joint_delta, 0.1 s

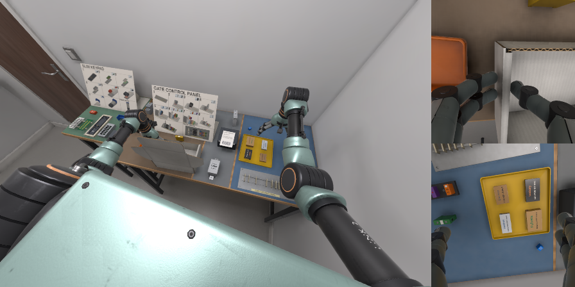R joints 49 -16 53 -10 -102 -80, 635 -92 1118, 0 0 -100, 0 100 0, 126, tips 0 -75 146, 12 74 147, -12 74 147. L joints 9 42 70 52 -85 84, 445 503 978, 2 -18 -98, 15 -97 18, 14, tips 0 17 145, 12 -15 146, -12 -14 147. Torso joints 945. Base. Camera 122 27 1695, 53 20 -83, 35 -94 0

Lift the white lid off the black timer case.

L500500500500500500507t500502500i500496500m500496500
